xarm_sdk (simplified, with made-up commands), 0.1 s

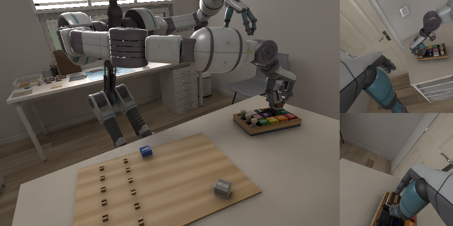R 857 252 68, 2 2 -100, 55 84 3, 16, tips 21 32 153, 23 82 154, 9 55 81. L 564 423 323, 0 0 -100, -100 0 0, 119, tips 22 14 152, 30 -130 154, 6 -130 154. Camera 1090 -558 425, -67 59 -44, 70 71 -10
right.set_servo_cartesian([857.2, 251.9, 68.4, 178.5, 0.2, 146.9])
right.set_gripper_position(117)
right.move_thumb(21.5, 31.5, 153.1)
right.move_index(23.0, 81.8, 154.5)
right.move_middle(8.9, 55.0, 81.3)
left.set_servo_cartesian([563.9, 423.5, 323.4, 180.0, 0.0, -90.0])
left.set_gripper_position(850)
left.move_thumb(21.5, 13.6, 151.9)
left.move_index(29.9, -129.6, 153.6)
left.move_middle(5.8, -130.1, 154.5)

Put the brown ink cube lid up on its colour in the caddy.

right.set_servo_cartesian([857.2, 251.8, 63.4, 178.8, 0.7, 146.8])
right.set_gripper_position(8)
right.move_thumb(22.3, 37.6, 152.0)
right.move_index(23.7, 76.7, 153.3)
right.move_middle(8.9, 55.0, 81.2)
left.set_servo_cartesian([564.0, 423.4, 323.5, 180.0, 0.0, -90.0])
